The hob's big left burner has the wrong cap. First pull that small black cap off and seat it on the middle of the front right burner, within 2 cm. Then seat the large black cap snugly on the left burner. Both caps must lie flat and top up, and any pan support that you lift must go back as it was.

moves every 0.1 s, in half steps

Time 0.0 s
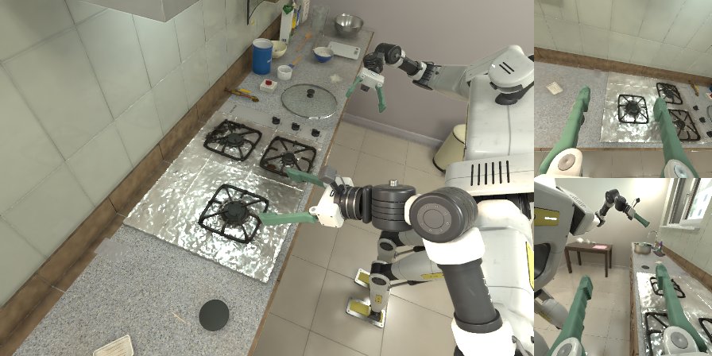C550 R604663485470507405407476527124e701681567 L516639354425550543546493589124e602636265

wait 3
L498502498
L496504497500498498500
L497508495
L497508495502498498500
L497510494502498498500
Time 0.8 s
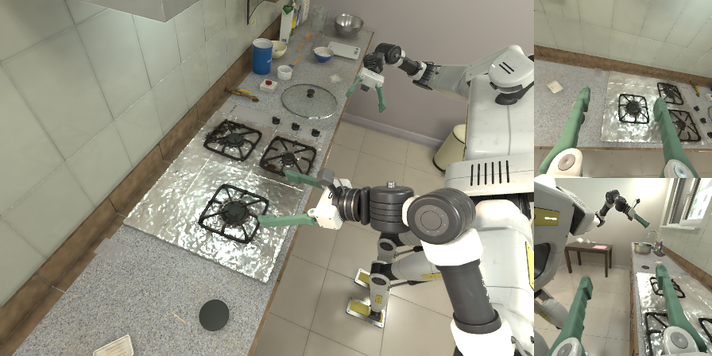C550 R604663485470507405407476527124e701681567 L515640353425550542545492589124e602636265

L495512493502496498500
L493514493502496498500
L493516493503496496500
Re500500500 L493518493503496496500e498514502
L493520491503496496500
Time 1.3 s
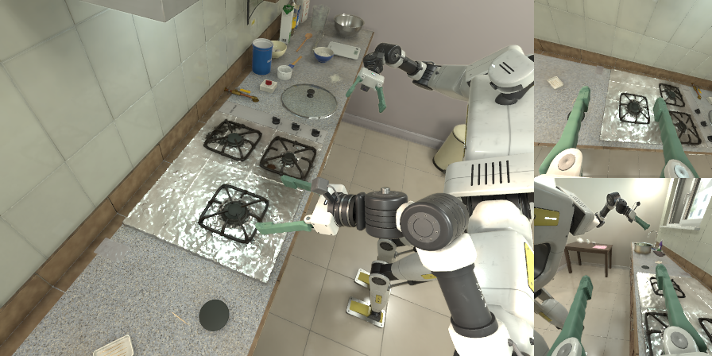C550 R604663485470507405407476527124e701681567 L513644351425551541541489590124e603638265

L491522491503496496500
L491526491503496496500
L491526493503494494500e497514504
L491528495505494495500e495516505
L489528494505494495500e500518500
